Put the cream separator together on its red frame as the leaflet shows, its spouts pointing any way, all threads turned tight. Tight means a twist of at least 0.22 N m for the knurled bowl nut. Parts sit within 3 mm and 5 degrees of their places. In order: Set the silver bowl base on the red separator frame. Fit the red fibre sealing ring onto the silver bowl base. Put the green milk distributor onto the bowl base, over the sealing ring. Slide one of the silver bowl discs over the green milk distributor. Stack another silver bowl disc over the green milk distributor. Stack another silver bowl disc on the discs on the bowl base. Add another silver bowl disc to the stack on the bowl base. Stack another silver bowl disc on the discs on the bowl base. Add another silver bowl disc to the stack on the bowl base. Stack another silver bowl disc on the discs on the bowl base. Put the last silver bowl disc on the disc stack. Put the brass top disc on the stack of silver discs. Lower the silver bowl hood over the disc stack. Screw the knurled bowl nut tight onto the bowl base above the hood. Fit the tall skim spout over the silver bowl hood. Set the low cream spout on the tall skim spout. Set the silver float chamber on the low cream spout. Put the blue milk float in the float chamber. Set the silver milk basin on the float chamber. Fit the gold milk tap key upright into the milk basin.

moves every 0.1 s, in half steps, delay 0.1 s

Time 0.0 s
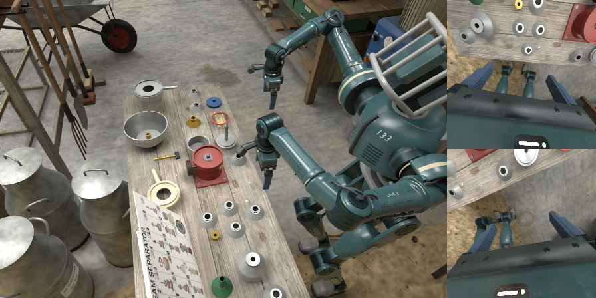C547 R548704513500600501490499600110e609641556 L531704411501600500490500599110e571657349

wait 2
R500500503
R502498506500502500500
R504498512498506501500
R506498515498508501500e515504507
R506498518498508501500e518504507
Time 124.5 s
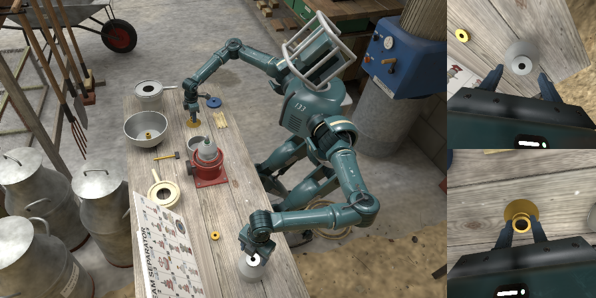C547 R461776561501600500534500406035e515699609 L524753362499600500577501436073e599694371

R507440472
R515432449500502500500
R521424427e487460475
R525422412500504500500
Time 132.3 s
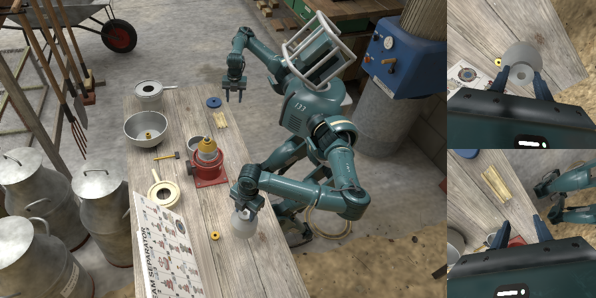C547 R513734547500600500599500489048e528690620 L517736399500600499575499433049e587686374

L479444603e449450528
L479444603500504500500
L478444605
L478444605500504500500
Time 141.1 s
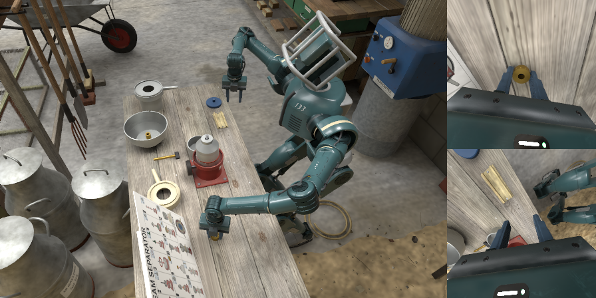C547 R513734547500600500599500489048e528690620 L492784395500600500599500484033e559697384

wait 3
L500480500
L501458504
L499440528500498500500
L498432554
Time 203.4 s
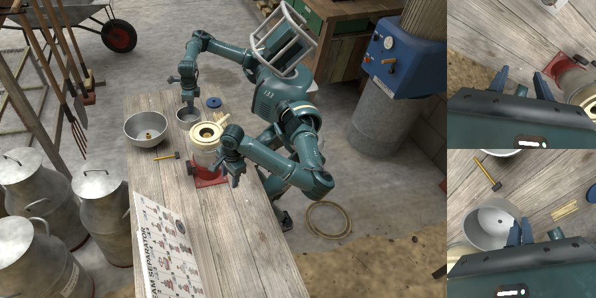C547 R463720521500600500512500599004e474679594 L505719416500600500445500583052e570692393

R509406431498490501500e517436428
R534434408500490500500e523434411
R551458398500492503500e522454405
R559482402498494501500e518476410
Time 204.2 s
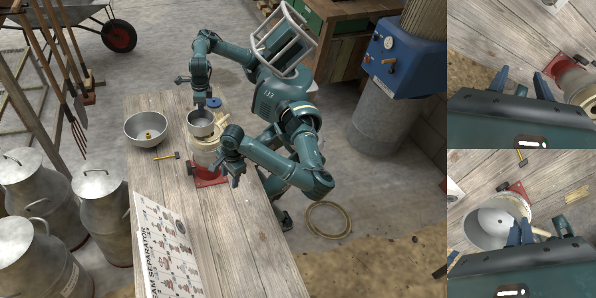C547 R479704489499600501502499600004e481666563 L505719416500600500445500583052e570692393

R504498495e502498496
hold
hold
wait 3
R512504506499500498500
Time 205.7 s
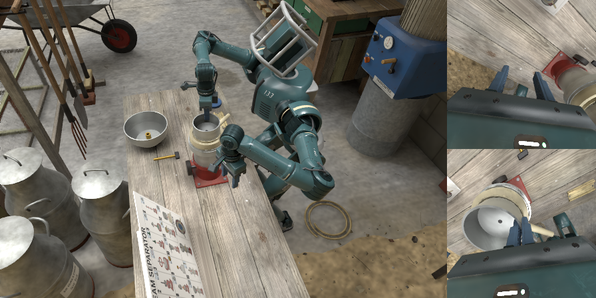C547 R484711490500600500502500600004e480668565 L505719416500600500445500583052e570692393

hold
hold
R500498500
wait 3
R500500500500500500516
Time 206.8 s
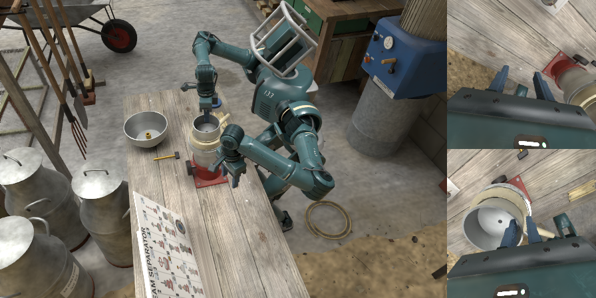C547 R484712490500600500502500600020e480668565 L505719416500600500445500583052e570692393

hold
R500482500
R501462502500500500520
R501446512
R500444527501506502500
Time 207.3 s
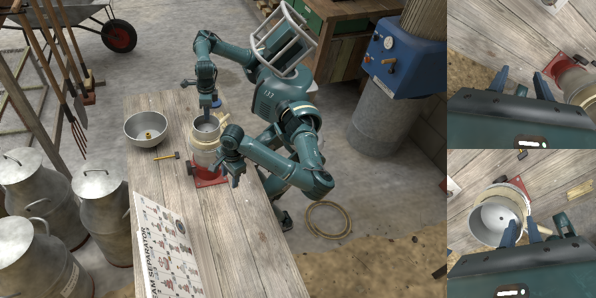C547 R484705491500600500502500600032e481665565 L505719416500600500445500583052e570692393

R500470550504524502500
R502502573510544503500
R503530595514554505500
R504542609514558505500e501492589
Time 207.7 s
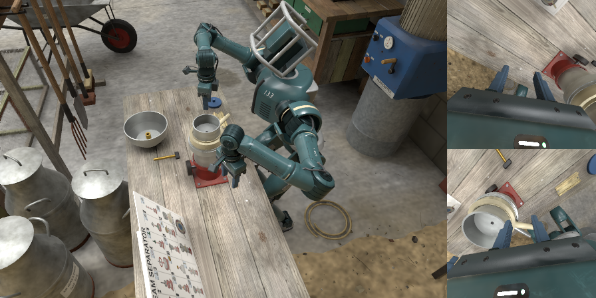C547 R484703506498600506529495596040e481663577 L505719416500600501445500583052e570692393

R504550614514556505500
R506556612514554505500
R505562608514556505500
R506566605514560505500
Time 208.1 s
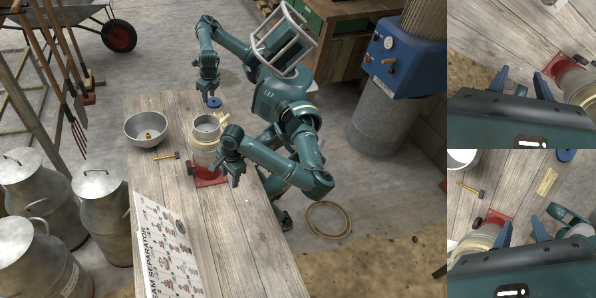C547 R485715530498599516566489575040e482664596 L505719416500600501445500583052e570692393

R506572602515558504500e513520575
R506574600515556504500e515524574
R508574598514554505500e516530573
R508574598514554505500e519536573
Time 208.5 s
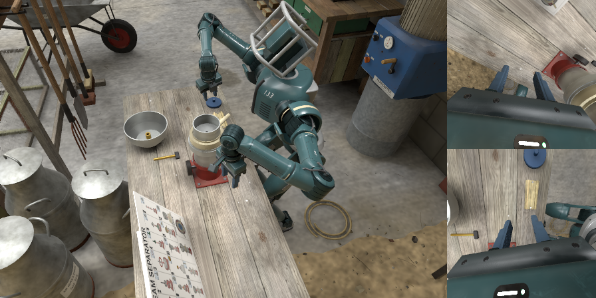C547 R485729549503597525589486544040e484668609 L505719416500600501445500583052e570692393

R508574598514558505500e523542575
R506572600514560505500e529546573
R505570601515558507500
R505570601515556507500
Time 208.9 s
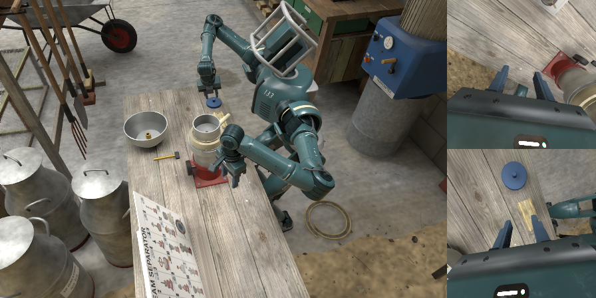C547 R487747574512594532599489496040e491680629 L505719416500600500445500583052e570692393

R505568601514556505500
R502566600514558505500
R502560593515556507500
R501552582512550506500
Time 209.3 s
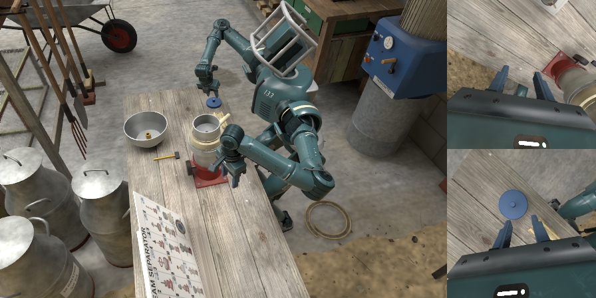C547 R487760593521592533591494458040e500690641 L505719416500600500445500583052e570692393

R500538560509536506500e545544534
R498524541507524502500e530534520
R498512521506512501500
hold
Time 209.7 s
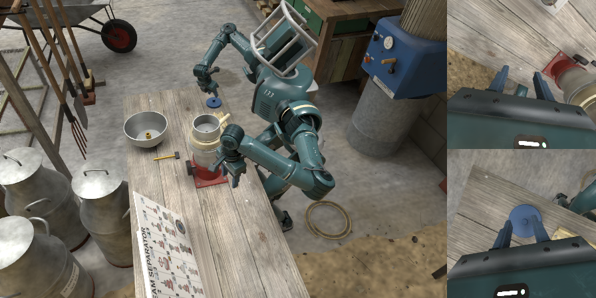C547 R487767604527591532577499437040e510699649 L505719416500600500445500583052e571692393

hold
hold
hold
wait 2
R505512494498500501500
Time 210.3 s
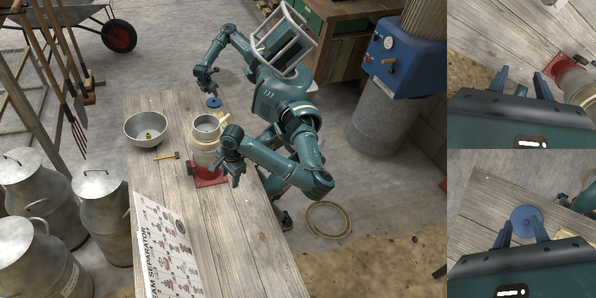C547 R487767605527590533577500437040e510699649 L505719416500600500445500583052e570692393

R507524490498500501490
R507532492
R503536498
R500530500
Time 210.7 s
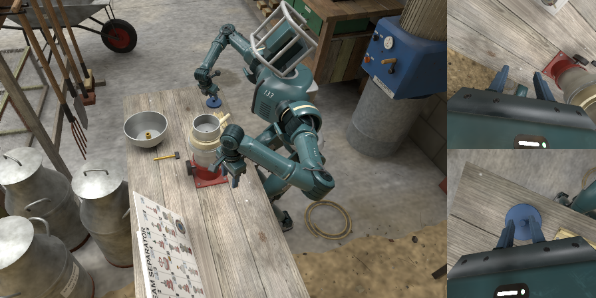C547 R488773603527591533577500437030e509700648 L505719416500600500445500583052e570692393

R500522500e496512498
R500512500
hold
hold
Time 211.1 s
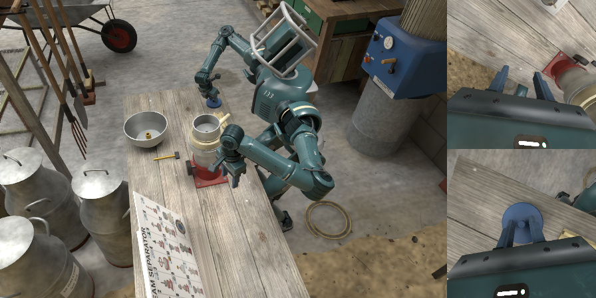C547 R488777603527591533578500437030e508702648 L505719416500600500445500583052e570692393

R500500500500500500470
hold
hold
hold
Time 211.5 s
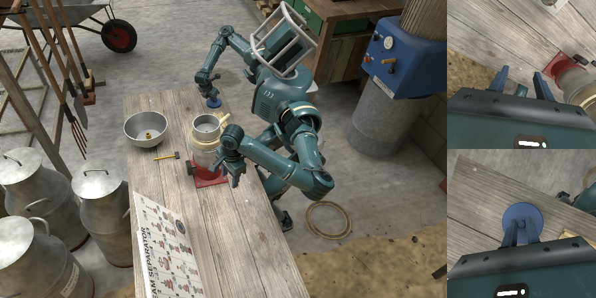C547 R488777603527591532577500437015e508702648 L505719416500600500445500583052e570692393

hold
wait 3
R500480500
R498458494500502500500
R494438475500508500500
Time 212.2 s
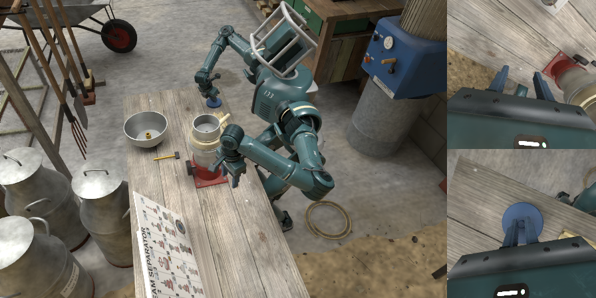C547 R488774603527591532577500437015e509701648 L505719416500600500445500583052e570692393

R491424454500514500500
R486414433502518499500
R483412423502522499500
R481412417499524498500
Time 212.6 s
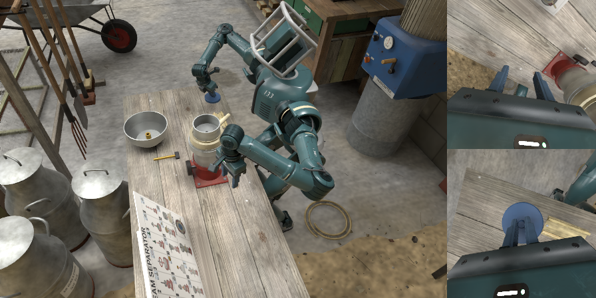C547 R486757592530591530570500429015e500694642 L505719416500600500445500583052e570692393

R483412416499526498500
R483412416500526500500e454444442
R483412416500524500500
R483412416500524500500
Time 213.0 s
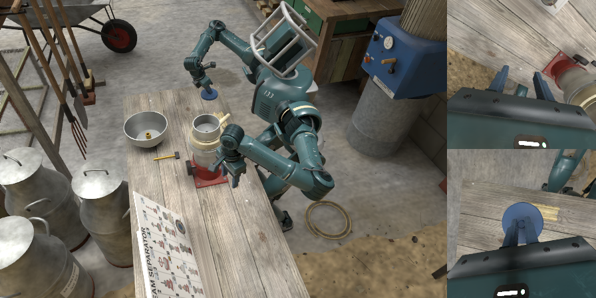C547 R483741576534591524557500418015e492686633 L505719416500600500445500583052e570692393

R481414417500524500500
R481412417500524500500
R483412416500524500500
R481414414500526500500e487448428
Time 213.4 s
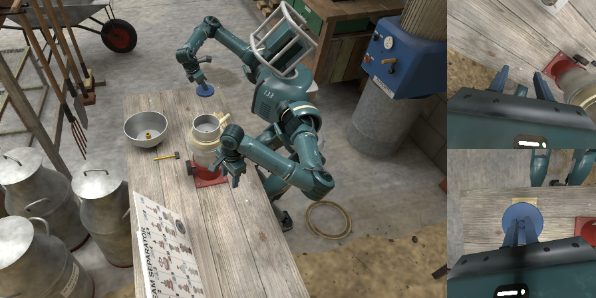C547 R479719556538591517540500408015e484673615 L505719416500600500445500583052e570692393

R483418413500528500500e491448424
R489426404500530500500e493456420
R493436396500532500500e495462416
R498448390500536500500e500466416
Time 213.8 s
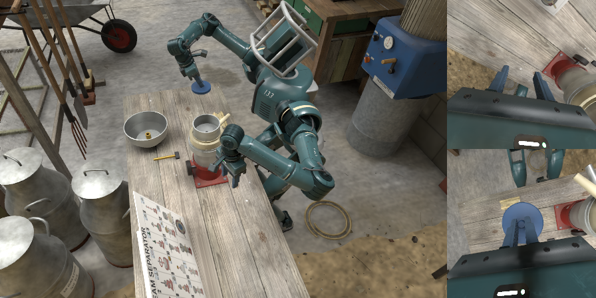C547 R477704539541591510522500403015e483665602 L505719416500600500445500583052e570692393

R503460383498540501500
R511474380498544501500
R516486377500546500500
R517496375500546500500
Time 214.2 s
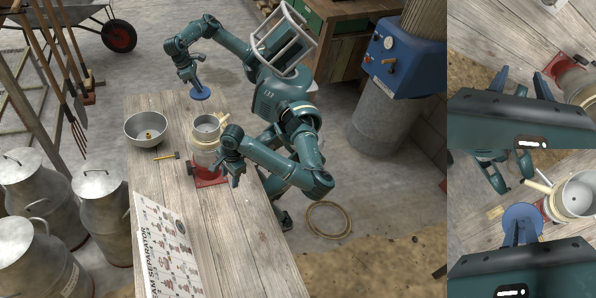C547 R478694510542591496489500401015e484658579 L505719416500600500445500583052e570692393

R517500378498546501500
R517500388497544500500
R513500403497538500500
R509502428500526500500e520494450
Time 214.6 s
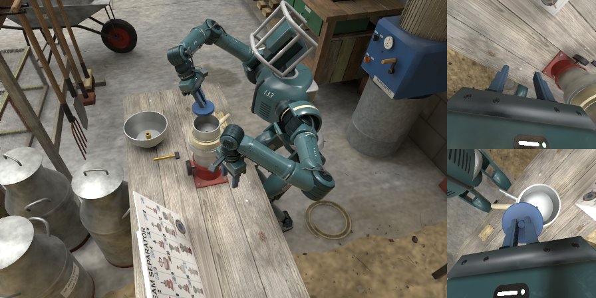C547 R483694485539591482458500409015e487657563 L505719416500600500445500583052e570692393

R506502454500518500500
R503500478
hold
hold
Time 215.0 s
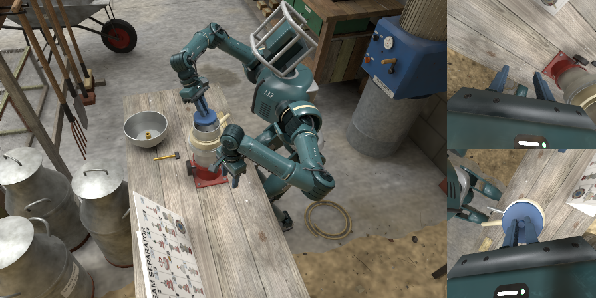C547 R484694477536591478448501415015e489656558 L505719416500600500445500583052e570692393

hold
hold
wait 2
R504514502
R507530502
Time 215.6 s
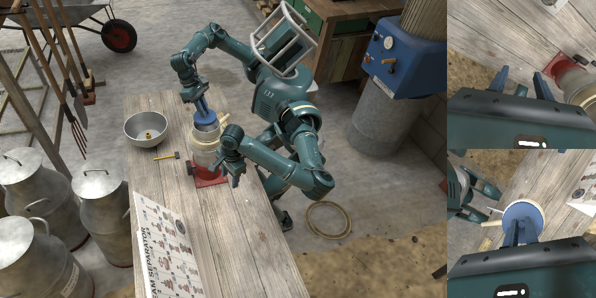C547 R484694477536591478448500415015e489656559 L505719416500600500445500583052e570692393

R507548502
R503560500
R500560500
R498550501
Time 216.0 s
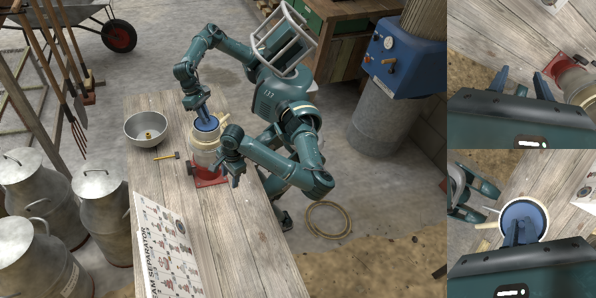C547 R485705477537591478448500414015e487658561 L505719416500600500445500583052e570692393

R498536501
R500524500
R500512500
hold
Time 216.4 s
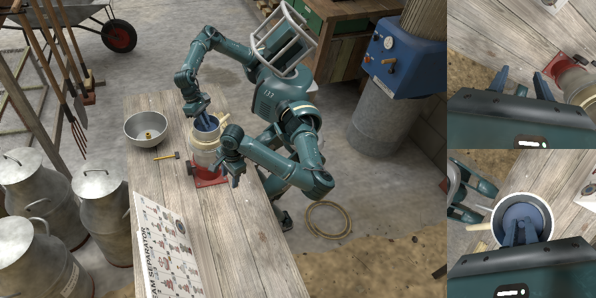C547 R485712477536590478448500415015e484661562 L505719416500600500445500583052e570692393

hold
R500502500
R500502500500500500513
hold
R500500500
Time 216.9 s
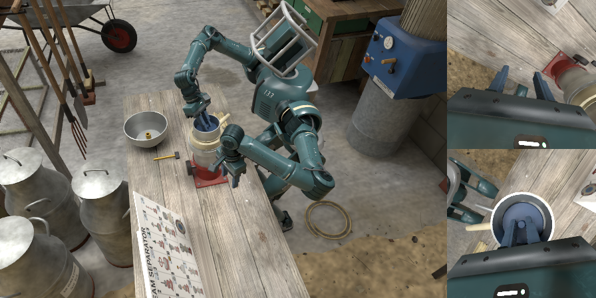C547 R485712477536590478448500414027e484661562 L505719416500600500445500583052e570692393

hold
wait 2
R500478500
R498456501
R493430508
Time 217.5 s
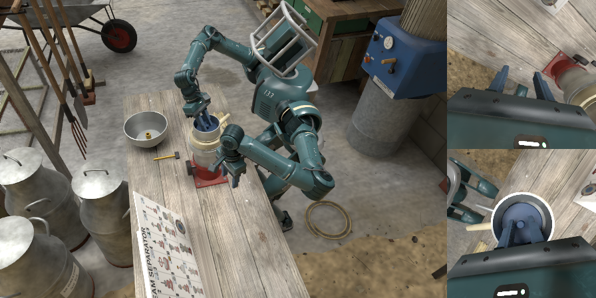C547 R485711477536590478448500415028e485661562 L505719416500600500445500583052e570692393

R484420519501502502508
R462452546503508508500
R439498570506514515500
R426534585507518517500
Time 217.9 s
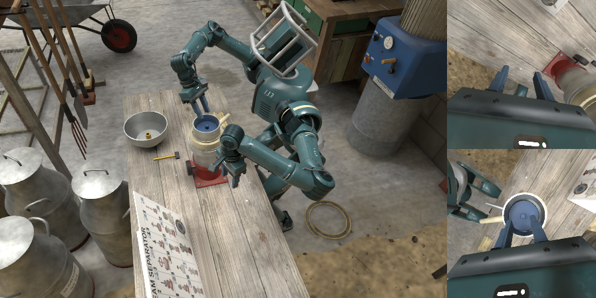C547 R481697482533592478446500416036e487656565 L505719416500600500445500583052e570692393

R421548588507518517500
R421554591509516516500e497500567
R421554591509516516500
R422552590507516517500
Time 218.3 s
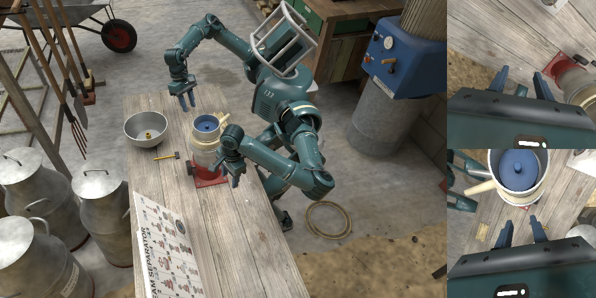C547 R464706500519596480436497423036e486656580 L505719416500600500445500583052e570692393

R423552591507518517500 L500500500
R423552591507518517500
R422552590507516517500
R422552590509516516500e492528546
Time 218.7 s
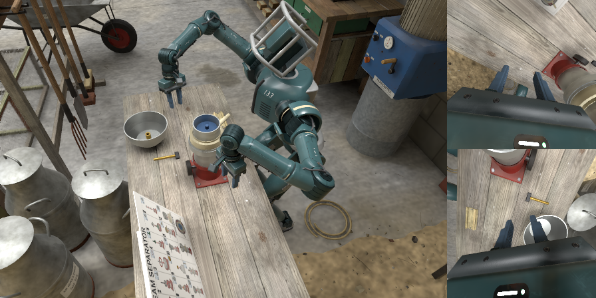C547 R445719522503599484426491433036e485659595 L505719416500600500445500583052e570692393

R422554590509516516500e489536546
R431568581509516516500e484548546
R444582569508514514500e481558541
R465594543504508509500e480560530
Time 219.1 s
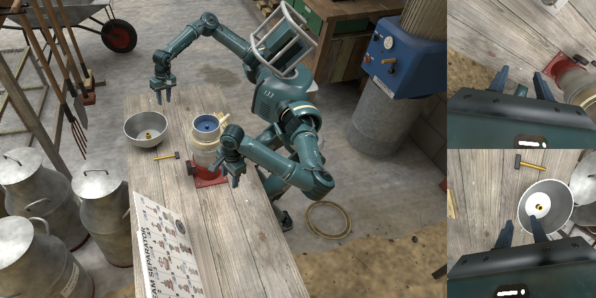C547 R429732540490599490420486442036e481669604 L505719416500600500445500583052e570692393

R483594520
R495574506
R500548500
R502522499
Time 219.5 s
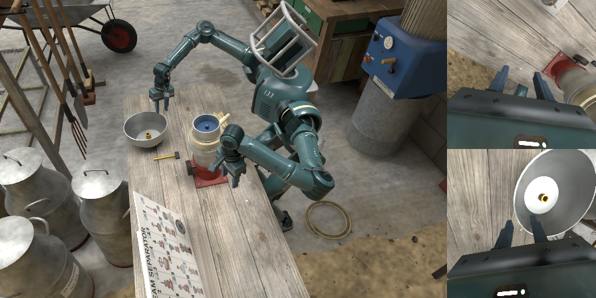C547 R425749544487599491419484443036e478677606 L505719416500600500445500583052e570692393

R500508500
hold
hold
R500498500
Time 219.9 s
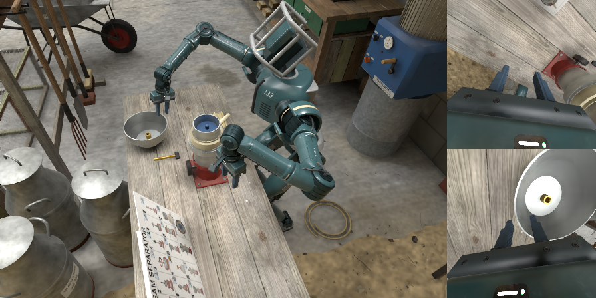C547 R425752544487599491419484443036e478678606 L505719416500600500445500583052e570692393

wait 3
R503520498
R505540496
R505554496e488534501
R503554500500498500483e488540504
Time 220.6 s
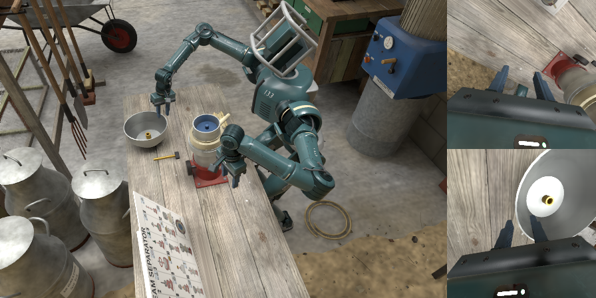C547 R426756544487599491419484443036e477679606 L505719416500600500445500583052e570692393

R501546502
R500530500500500500500
R500514500
hold
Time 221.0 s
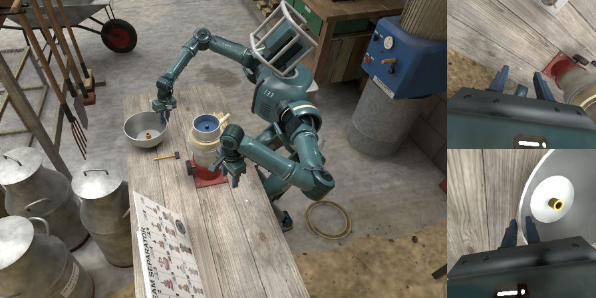C547 R426765544487599491419484443019e475686606 L505719416500600500445500583052e570692393

hold
R500500500500500500481
hold
hold
